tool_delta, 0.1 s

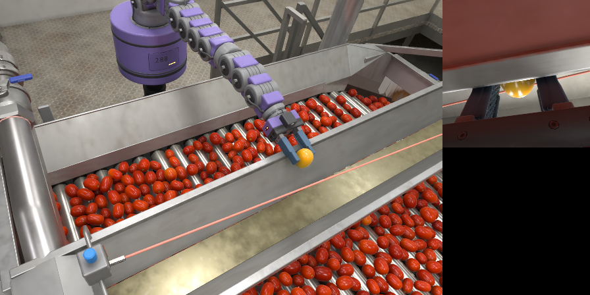R 274 647 561, 49 26 -83, 86 0 51, 43. Base. Camera 1109, 7 75 66, 100 -9 0

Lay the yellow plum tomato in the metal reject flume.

R500500500500500500498 B500500500
